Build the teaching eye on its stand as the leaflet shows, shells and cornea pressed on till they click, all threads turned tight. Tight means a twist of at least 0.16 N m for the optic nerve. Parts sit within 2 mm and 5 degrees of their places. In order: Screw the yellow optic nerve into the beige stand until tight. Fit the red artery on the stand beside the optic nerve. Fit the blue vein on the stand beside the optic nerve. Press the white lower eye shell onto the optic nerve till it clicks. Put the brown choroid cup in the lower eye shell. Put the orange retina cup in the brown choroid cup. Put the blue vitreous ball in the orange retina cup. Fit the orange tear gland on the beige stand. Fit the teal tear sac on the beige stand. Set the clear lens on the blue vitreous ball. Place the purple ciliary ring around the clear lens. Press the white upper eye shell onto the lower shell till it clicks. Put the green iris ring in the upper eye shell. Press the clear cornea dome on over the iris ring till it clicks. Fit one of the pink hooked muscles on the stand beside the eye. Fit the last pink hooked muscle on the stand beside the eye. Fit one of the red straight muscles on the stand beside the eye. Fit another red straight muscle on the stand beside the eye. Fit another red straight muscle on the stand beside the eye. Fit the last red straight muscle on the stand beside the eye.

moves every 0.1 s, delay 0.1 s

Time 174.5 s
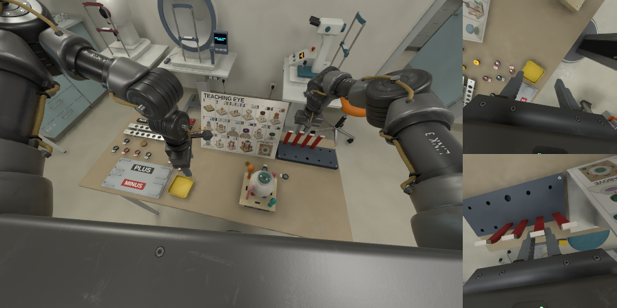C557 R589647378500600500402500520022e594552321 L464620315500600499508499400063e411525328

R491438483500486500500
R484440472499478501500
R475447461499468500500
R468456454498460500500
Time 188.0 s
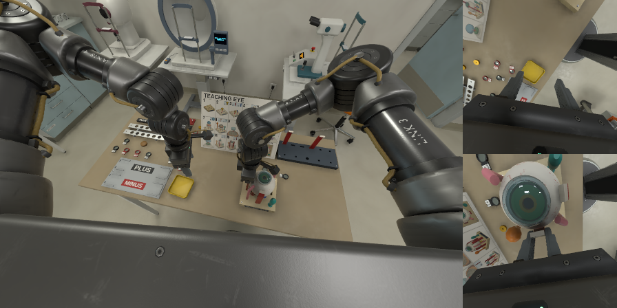C557 R519645314503600499480500402022e567544326 L464620315500600499508499400063e411525328

R500506500
R500506500
R500505500
R500503499
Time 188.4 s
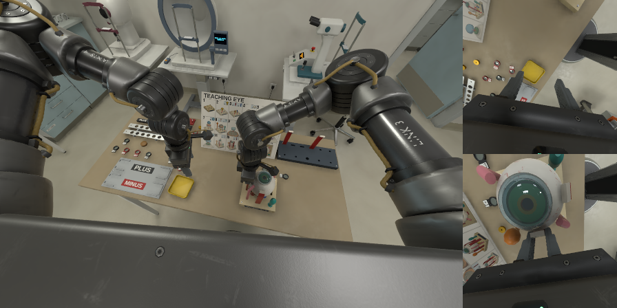C557 R519647314503600499480500402022e567546326 L464620315500600499508499400063e411525328

hold
hold
hold
hold
R500501500500500500510
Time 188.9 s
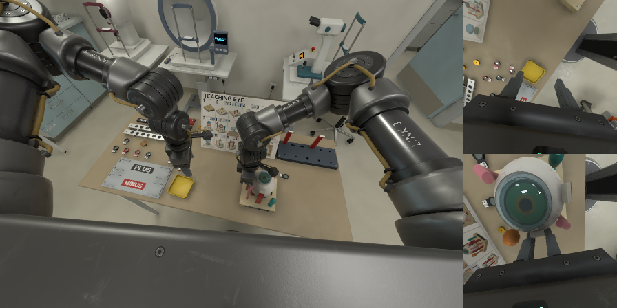C557 R519648314503600499480500402022e567546326 L464620315500600499508499400063e411525328

hold
hold
hold
R500498500
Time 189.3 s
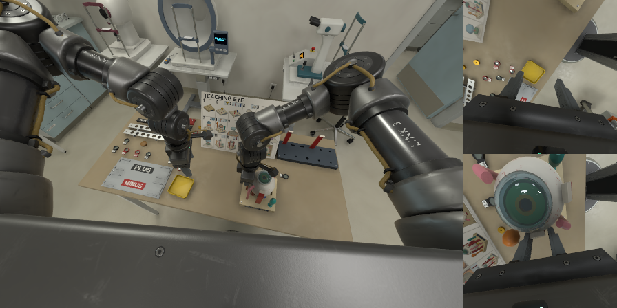C557 R519649314503600499480500402032e567547326 L464620315500600499508499400063e411525328

R500491500
R501480500
R503463500
R508452501500501500500
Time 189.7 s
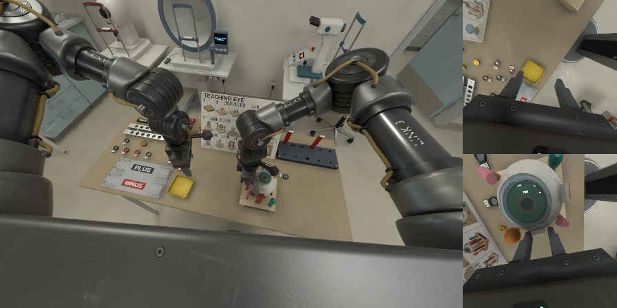C557 R519645314503600499480500402032e567544326 L464620315500600499508499400063e411525328

R518453505500505500500
R529465512500511500500
R543479523500523500500
R552488533500534501500e556488488
